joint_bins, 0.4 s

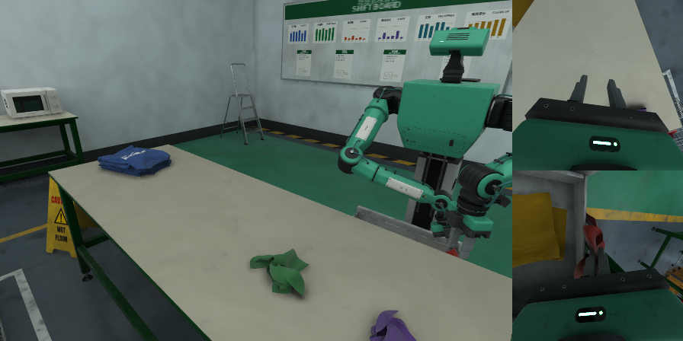R joints 58 1 -107 94 50 -53 89, 355 210 751, 0 43 -90, -27 87 41, 4. L joints 97 35 -113 79 100 -72 -5, 686 239 957, -1 -1 -100, 74 68 -1, 39. Torso joints 686. Base. Camera 1563 296 1459, -67 -64 -37, -69 72 0

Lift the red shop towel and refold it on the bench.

115 149 133 141 109 146 139 1 128 128 128 128 128 128 128 91 128 128 128 128
